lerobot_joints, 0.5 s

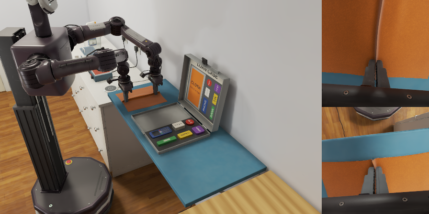R joints 96 -15 -110 78 -70 10 157, 389 144 833, 0 0 -100, -46 89 0, 2. L joints 96 34 -114 77 -71 9 160, 562 233 833, 0 0 -100, -46 89 0, 2. Torso joints 685. Base. Camera 623 -1237 1700, -2 83 -55, 100 2 0
{"right_j1.pos": 96.3, "right_j2.pos": -15.1, "right_j3.pos": -109.9, "right_j4.pos": 78.3, "right_j5.pos": -69.9, "right_j6.pos": 10.0, "right_j7.pos": 156.7, "right_grip.pos": 2, "left_j1.pos": 96.2, "left_j2.pos": 34.4, "left_j3.pos": -113.9, "left_j4.pos": 76.7, "left_j5.pos": -71.0, "left_j6.pos": 9.3, "left_j7.pos": 160.2, "left_grip.pos": 2, "t1.pos": 685.0, "forward.pos": 0.0, "left.pos": 0.0, "turn_left.pos": 0.0}

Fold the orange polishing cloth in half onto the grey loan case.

{"right_j1.pos": 100.5, "right_j2.pos": -14.0, "right_j3.pos": -107.5, "right_j4.pos": 80.9, "right_j5.pos": -71.7, "right_j6.pos": 12.9, "right_j7.pos": 158.0, "right_grip.pos": 4, "left_j1.pos": 100.6, "left_j2.pos": 35.3, "left_j3.pos": -114.1, "left_j4.pos": 79.3, "left_j5.pos": -73.6, "left_j6.pos": 11.4, "left_j7.pos": 161.2, "left_grip.pos": 5, "t1.pos": 684.3, "forward.pos": 0.1, "left.pos": -0.1, "turn_left.pos": 0.0}
